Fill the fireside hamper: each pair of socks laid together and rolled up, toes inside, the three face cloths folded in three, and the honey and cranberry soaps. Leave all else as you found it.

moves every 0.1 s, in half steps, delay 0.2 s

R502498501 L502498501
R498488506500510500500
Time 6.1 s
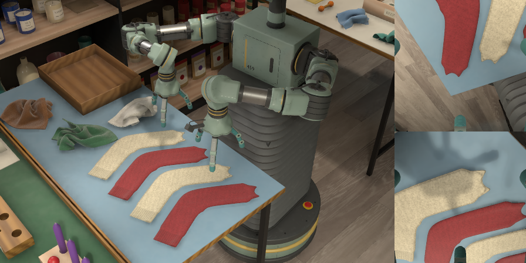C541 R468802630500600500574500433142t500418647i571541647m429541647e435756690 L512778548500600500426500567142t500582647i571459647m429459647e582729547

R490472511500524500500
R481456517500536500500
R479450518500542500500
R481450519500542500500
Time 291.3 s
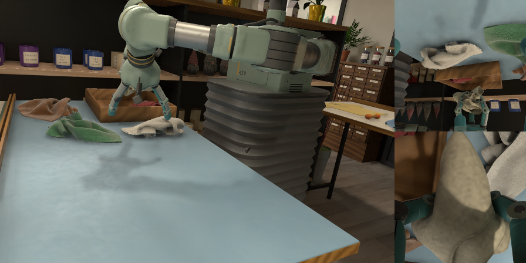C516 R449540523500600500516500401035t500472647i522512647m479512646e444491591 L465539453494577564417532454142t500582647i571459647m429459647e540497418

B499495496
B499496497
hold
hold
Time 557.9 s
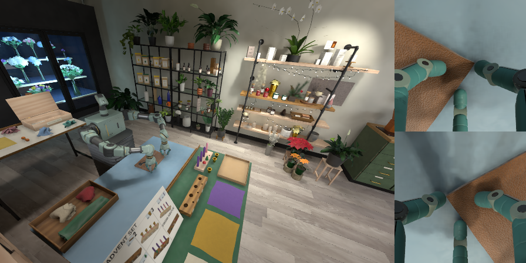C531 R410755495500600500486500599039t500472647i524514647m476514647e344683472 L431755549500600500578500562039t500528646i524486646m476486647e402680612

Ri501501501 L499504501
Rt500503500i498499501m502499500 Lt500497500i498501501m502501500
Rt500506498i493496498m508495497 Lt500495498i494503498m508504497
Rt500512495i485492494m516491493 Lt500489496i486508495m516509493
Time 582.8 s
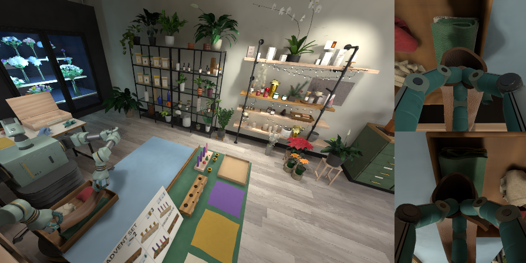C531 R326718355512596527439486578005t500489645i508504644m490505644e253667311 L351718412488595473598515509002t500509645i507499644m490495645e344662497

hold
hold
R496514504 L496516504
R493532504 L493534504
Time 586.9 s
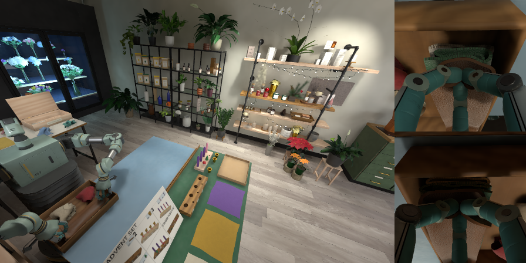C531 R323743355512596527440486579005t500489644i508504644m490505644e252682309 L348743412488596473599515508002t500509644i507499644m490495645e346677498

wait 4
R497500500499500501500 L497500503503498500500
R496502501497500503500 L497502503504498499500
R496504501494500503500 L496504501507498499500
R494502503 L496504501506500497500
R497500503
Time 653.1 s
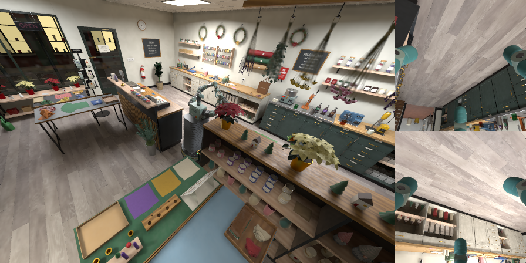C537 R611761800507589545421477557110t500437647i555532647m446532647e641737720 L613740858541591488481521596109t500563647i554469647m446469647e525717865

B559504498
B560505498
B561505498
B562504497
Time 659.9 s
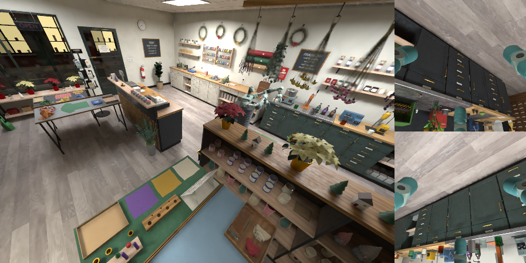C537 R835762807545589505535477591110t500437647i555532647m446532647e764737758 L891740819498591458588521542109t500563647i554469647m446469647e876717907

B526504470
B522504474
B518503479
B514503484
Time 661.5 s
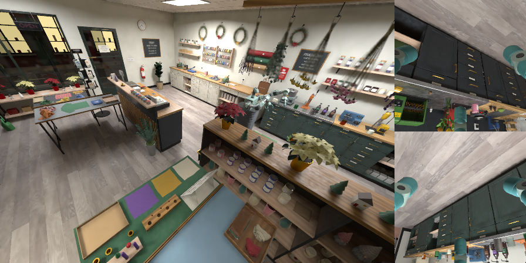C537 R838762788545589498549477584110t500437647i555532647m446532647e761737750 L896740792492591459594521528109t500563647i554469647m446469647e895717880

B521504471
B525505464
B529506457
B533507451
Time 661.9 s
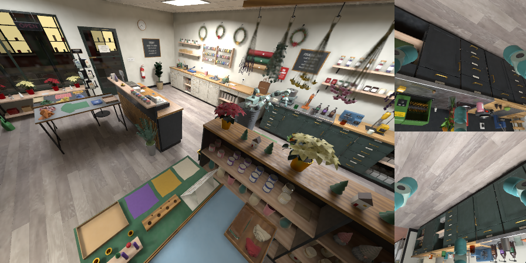C537 R837761783545589495554477581110t500437647i555532647m446532647e758737749 L895740783490591459595521523109t500563647i554469647m446469647e899717870

B538507445
L498496504 B542507440
B545508435
B548509430
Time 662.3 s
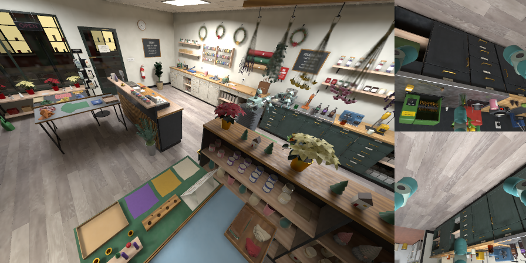C537 R835761769544589489564477573110t500437647i555532647m446532647e752737746 L892740761484591461597521510109t500563647i554469647m446469647e908717847

B551509425
B554509421
B556509419
B558509416
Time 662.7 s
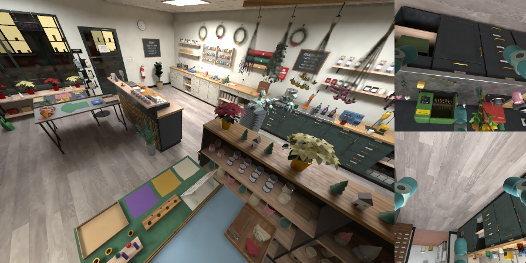C537 R828762749541589481578477559110t500437647i555532647m446532647e742737743 L882740730477591465597521490109t500563647i554469647m446469647e915717812

B559509414
B561510411
B561510410
B562510410
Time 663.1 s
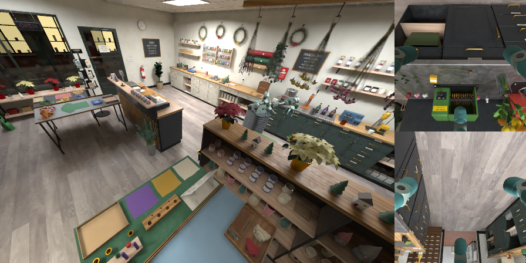C537 R814762728535589472589477539110t500437647i555532647m446532647e729737743 L863740697469591471592521468109t500563647i554469647m446469647e913717769

B562509411
B561509411
B560509412
B559510414
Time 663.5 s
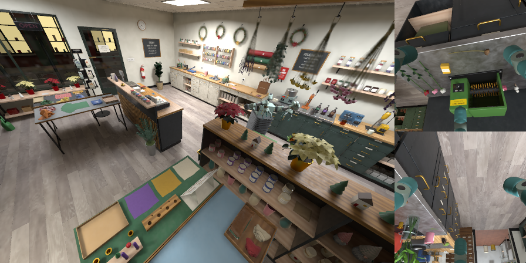C537 R794761710527589464596477515110t500437647i555532647m446532647e716737746 L833740668463591480581521445109t500563647i554469647m446469647e901717724

B558510416
B555509419
B553509423
B550508427
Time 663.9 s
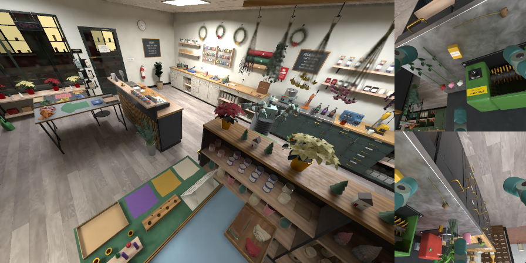C537 R771762698517589458597477491110t500437647i555532647m446532647e704737752 L799740647459591490565521427109t500563647i554469647m446469647e878717685

B548508431
B544508436
B540508441
B536507447
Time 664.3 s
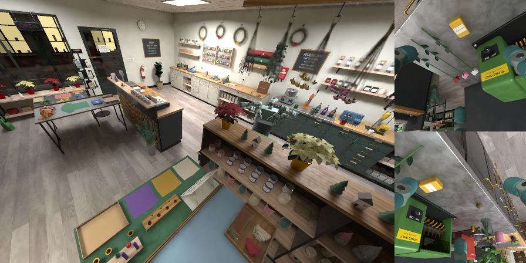C537 R749762692508589456593477471110t500437647i555532647m446532647e695737760 L766740637458591499548521415109t500563647i554469647m446469647e851717657

B532506453
B528506459
B524505465
B519504472
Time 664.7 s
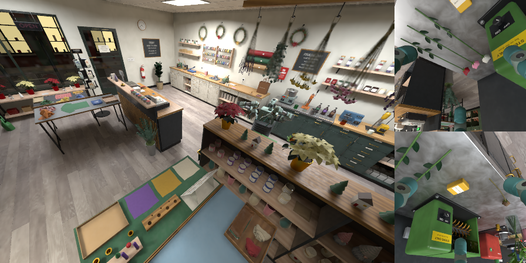C537 R733762691501589455587477456110t500437647i555532647m446532647e690737766 L740740634458591505534521408109t500563647i554469647m446469647e828716641

B514503479
B509502487
B504501494
hold
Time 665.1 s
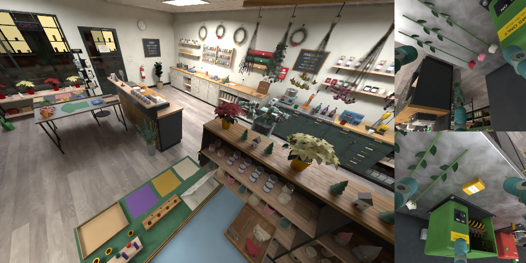C537 R724762692497589455583477449110t500437647i555532647m446532647e688737770 L726740634459591509526521406109t500563647i554469647m446469647e815716633

hold
L519526506496506490500t500493500i497502500m503502500
L530558510492512477500
L540582512489516468500i497502500m504502500
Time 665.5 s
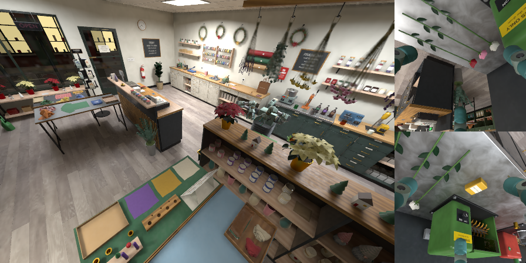C537 R723761692496589455583477448110t500437647i555532647m446532647e688737770 L725739635459591509525521406109t500563647i554469647m446469647e813716632

L542582515490516466500i497502500m504502500
L545580516489516468500i497502500
L546578519489516468500i496502500m504502500
L545580516489516468500t500498500
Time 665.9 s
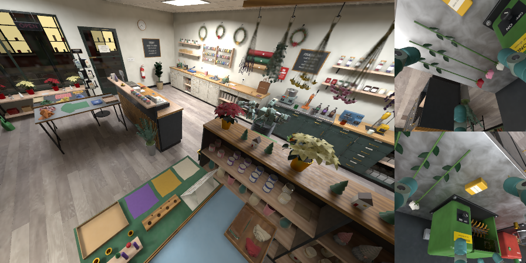C537 R723762692497589455583477448110t500437647i555532647m446532647e688737770 L731752636475597507520512403099t500557647i551471647m450471647e813718631

L542582515489514468500t500497500i496502500m503502500
L525588508492510477500t500497500
L508592501t500497500
L496598494t500496499i493504499m508504499
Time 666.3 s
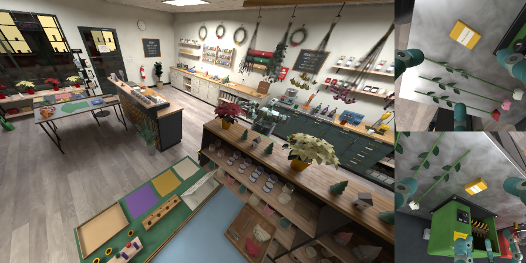C537 R723761692496589455583477448110t500437647i555532647m446532647e688737770 L740767639495600502512502401093t500555647i547473647m453473647e812720631

L494598493t500499500i499500500m501500500
L494598493i501500500
L493592495
L497562497
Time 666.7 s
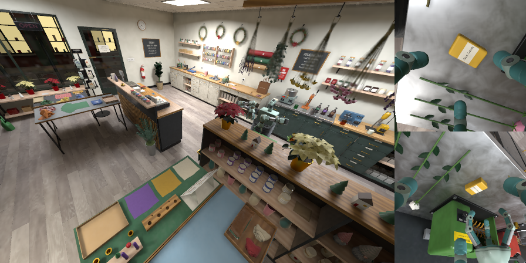C537 R723762692497589455583477448110t500437647i555532647m446532647e688737770 L740785638500600500510500400083t500551646i542475646m458476646e809729627

L498528499
L502502501
hold
hold
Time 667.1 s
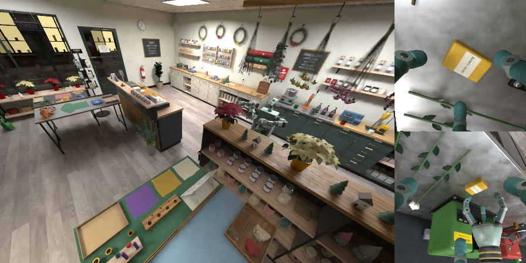C537 R723762692497589455583477448110t500437647i555532647m446532647e688737770 L739798638500600500510500400087t500552647i545474647m455474647e808737624

hold
hold
L503498499
L501496498
hold
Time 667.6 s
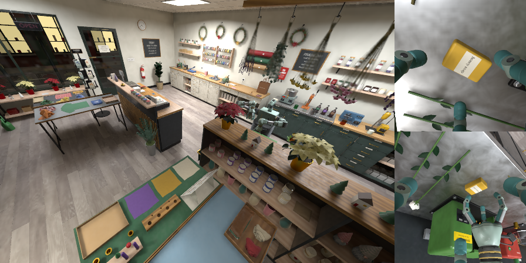C537 R723762692496589455583477448110t500437647i555532647m446532647e688737770 L738798638500600500510500400087t500552647i545474647m455474647e808737624

hold
hold
L504500502t500497500i498501500m502502500
L502504501t500494499i492504499m507505499
L502508501t500497500i498501500m502501500
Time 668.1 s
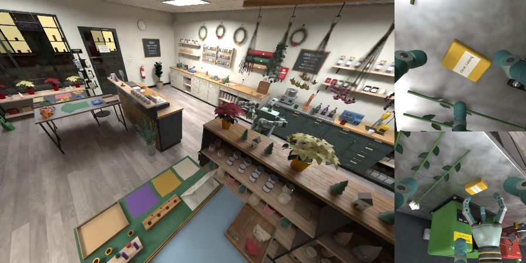C537 R723762692496589455583477448110t500437647i555532647m446532647e688737770 L738798637500600500510500400087t500552647i545474647m455474647e808737624

L500510500t500492499i491505499m509505499
L502510501t500501500i502499500m498499500
L501510503
L501512503
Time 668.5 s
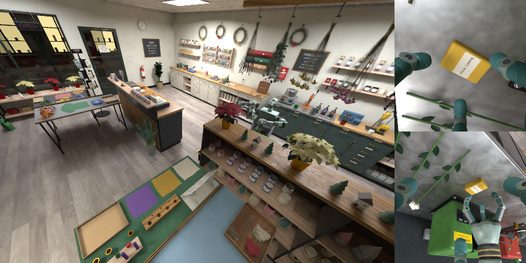C537 R723762692496589455583477448110t500437647i555532647m446532647e688737770 L738799637500600500510500400073t500545646i538478646m462478646e807738624

L499512502
L500512500502502501500m499499500
L500510500
L502510501
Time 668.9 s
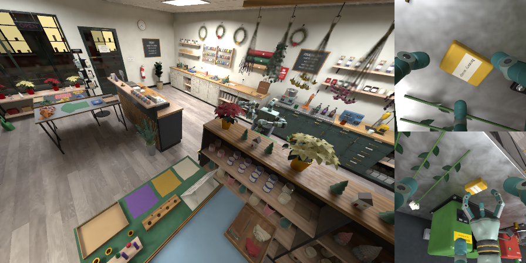C537 R723762692496589455583477448110t500437647i555532647m446532647e688737770 L738802637500600500510500400081t500549646i542476646m458476646e807739623

L501510503
L501512503
L499512502
L499512502
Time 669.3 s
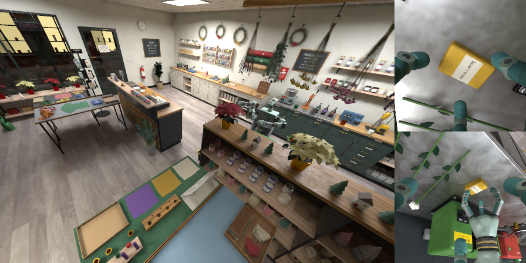C537 R723762692496589455583477448110t500437647i555532647m446532647e688737770 L737804638500600501509501400081t500549646i542476646m458476646e807741623

L500510500
L502510501
L502510501t500498500i497502500m503502500
L502512501t500494500i492504500m508504500
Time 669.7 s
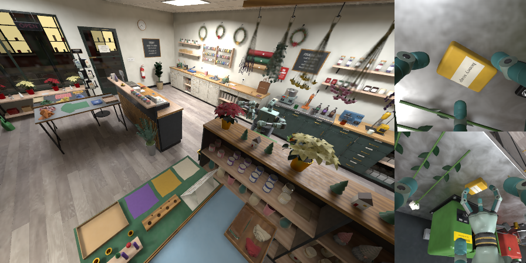C537 R723762692496589455583477448110t500437647i555532647m446532647e688737770 L737806638500600501509501400081t500549646i542476646m458476646e806742623

L502512501t500498500i497502500m503502500
L502512501i501499500m499499500
L502510501t500502500
L504510502
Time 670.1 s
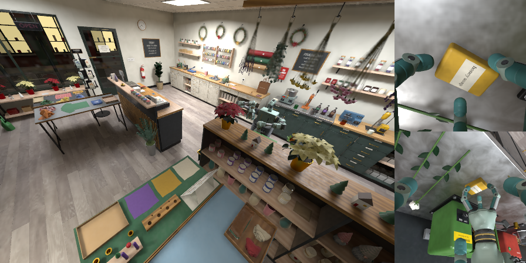C537 R723762692496589455583477448110t500437647i555532647m446532647e688737770 L737809638500600501509501400072t500545646i537478646m462478646e806744622

L504510502
L504512502
L502512501
L502512501
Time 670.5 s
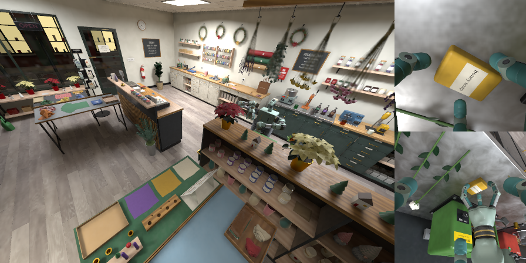C537 R723762692497589455583477448110t500437647i555532647m446532647e688737770 L737812638500600501509501400077t500547646i540477646m460476646e805745622

L502508501
hold
hold
hold
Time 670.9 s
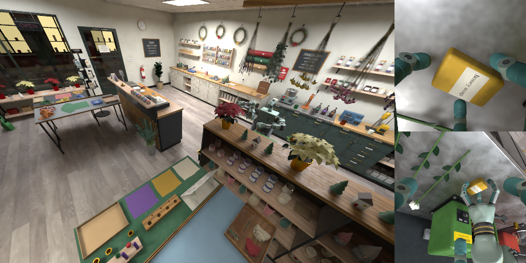C537 R723762692497589455583477448110t500437647i555532647m446532647e688737770 L736814638500600501509501400077t500547646i540477646m460476646e805747622

Lt500498500i498502500m502502500
Lt500493499i491505499m509505499
Lt500498500i497502500m503502500
Li501500500m499500500
Lt500500501i501499501m499499501
hold
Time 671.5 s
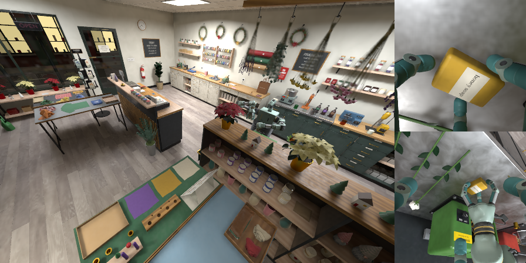C537 R723762692496589455583477448110t500437647i555532647m446532647e688737770 L736814638500600501509501400066t500542646i535480646m465480646e805747622

Lt500499500i499500500m501500500
Lt500495499i494504499m507504499
Lt500497500i498501500m502502500
Lt500495499i494503499m506504499
Lt500498500i499501500m501501500
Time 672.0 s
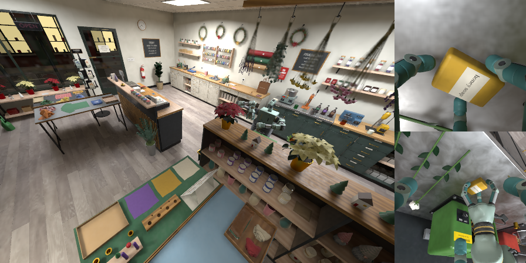C537 R723762692496589455583477448110t500437647i555532647m446532647e688737770 L736814638500600501509501400063t500540646i534480646m466480646e805747622

Lt500497499i496503499m504502499
Lt500492499i491506498m510506498
Lt500489498i487508496m514508496
Lt500487497i484509495m517510494
Lt500487496i484509494m517511494
Lt500487496i484509494
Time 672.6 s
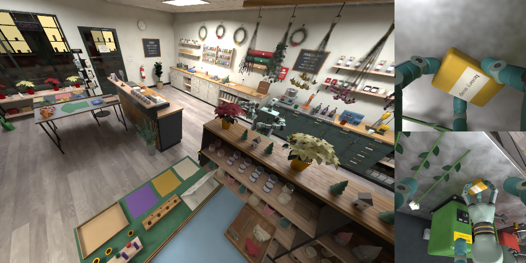C537 R723762692496589455583477448110t500437647i555532647m446532647e688737770 L737814638500600501509501400053t500536646i529483646m470482646e805747622

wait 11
L506474502i484508494m516512493
L509450504
L510430506
L510426506
L512422507
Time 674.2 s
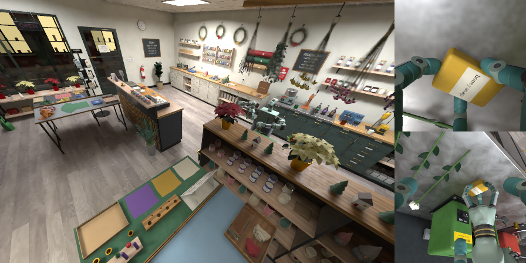C537 R723762692497589455583477448110t500437647i555532647m446532647e688737770 L737812638500600501509501400052t500536646i529484645m470483646e806745622

L512418507
L512416507
L511414509
L511414509
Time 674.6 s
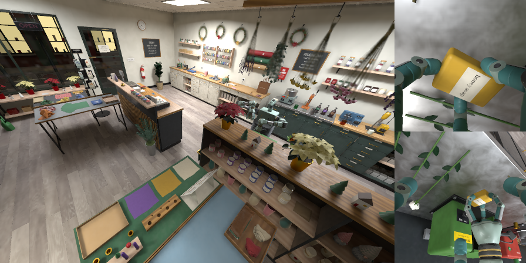C537 R723762692496589455583477448110t500437647i555532647m446532647e688737770 L739797639500600500509500400052t500536646i528483645m470483646e808736624

L512416507499498502500
L510424502503490510500
L507434494503478520500
L506442490504470527500
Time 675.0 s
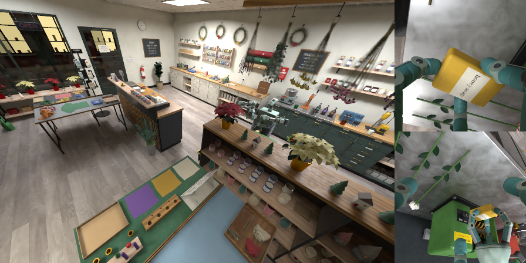C537 R723762692497589455583477448110t500437647i555532647m446532647e688737770 L740784640500600501509501400052t500536646i528483645m470483646e810727627

L506444490505468530500
L506442490505468530500
L504442491505468530500t500486496i486509495
L504444491505468530500
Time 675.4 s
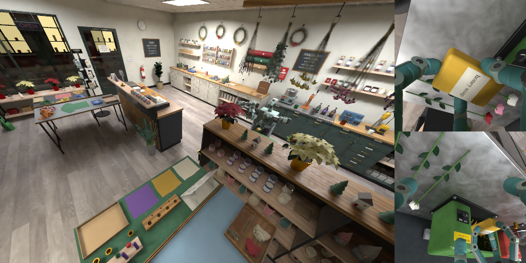C537 R723762692497589455583477448110t500437647i555532647m446532647e688737770 L740771639485599501524505403052t500536646i528483645m470483646e818725625

L504444491505468530500
L504444491505468530500
L504446491506470528500
L502462494503480519500
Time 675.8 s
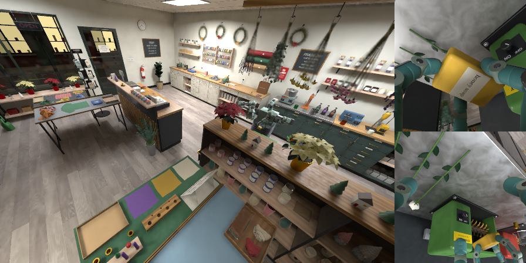C537 R723762692497589455583477448110t500437647i555532647m446532647e688737770 L740761637467594500542515410052t500536646i529484645m470483646e826725622

L503480499503490510500
hold
hold
hold
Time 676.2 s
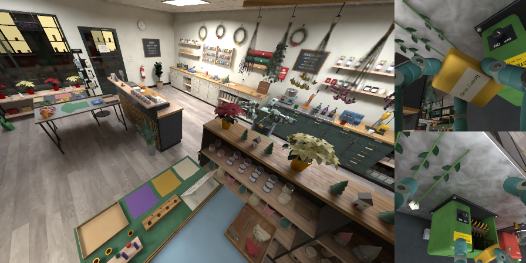C537 R723761692496589455583477448110t500437647i555532647m446532647e688737770 L740754636455589497551523417052t500536646i529484645m470483646e831724620

hold
L504498502
L504500502
L504500502498500499500
hold
Lm516512494
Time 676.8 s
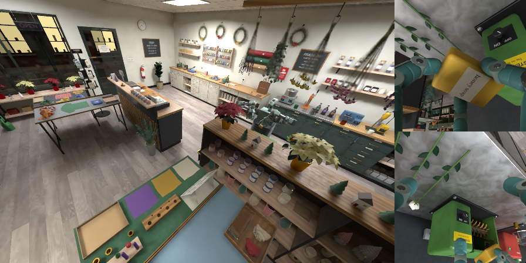C537 R723762692496589455583477448110t500437647i555532647m446532647e688737770 L740754636454589497552523417052t500536646i529484645m470483646e831725620

hold
hold
B500499498
B500496493
B499490485
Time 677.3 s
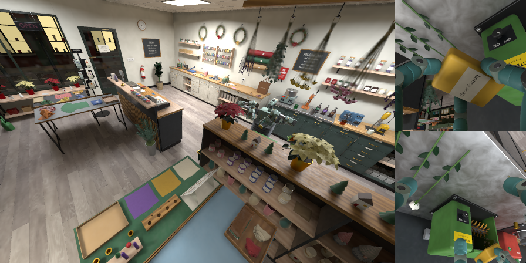C537 R723762692496589455583477448110t500437647i555532647m446532647e688737770 L740754636455589496552522417052t500536646i529484645m470483646e831725620

B498485476
B497480467
B496475460
B495470453
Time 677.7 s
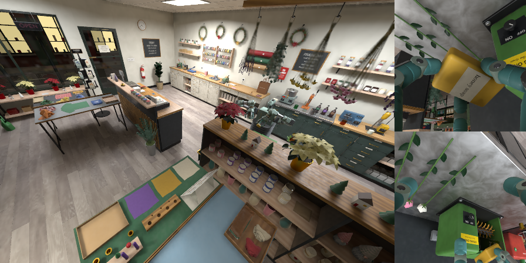C537 R719762700494589455580478444110t500437647i555532647m446532647e687737778 L733754642454589499547523415052t500536646i529484645m470483646e824725623

B494466446
B494462438
B493459433
B492455428
